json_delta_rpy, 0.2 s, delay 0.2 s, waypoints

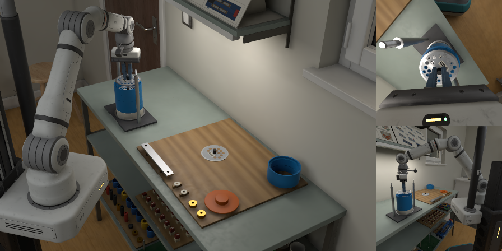R 87 624 193, 0 1 -100, -99 -17 0, 11. Base. Camera 764 -1030 1099, -20 81 -54, 97 25 0

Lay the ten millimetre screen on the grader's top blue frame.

{"arm": {"position": {"x": -1.9, "y": -1.3, "z": -23.8}, "rotation": {"roll": -0.3, "pitch": -0.1, "yaw": -0.4}, "grip": 0.00}, "base": {"forward": -0.1, "left": 0.0, "turn_left": 0.0}}
